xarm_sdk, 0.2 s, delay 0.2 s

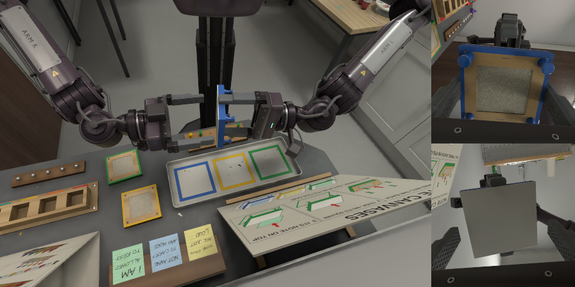R 458 -39 1052, -19 98 -4, -98 -19 2, 110. L 451 5 1049, 0 -100 0, 0 0 100, 97. Base. Camera 772 -25 1415, -56 3 -83, 2 100 2
right.set_servo_cartesian([457.6, -39.1, 1051.7, 148.9, 87.2, -110.3])
right.set_gripper_position(850)
left.set_servo_cartesian([450.9, 4.8, 1048.5, 90.0, 0.0, 0.1])
left.set_gripper_position(753)
base.move(0.0, 0.0, 0.0)

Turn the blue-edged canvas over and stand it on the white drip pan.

right.set_servo_cartesian([453.0, -14.0, 1051.6, 154.0, 86.8, -103.6])
left.set_servo_cartesian([450.0, 4.9, 1049.0, 90.0, -0.1, 0.1])
left.set_gripper_position(677)
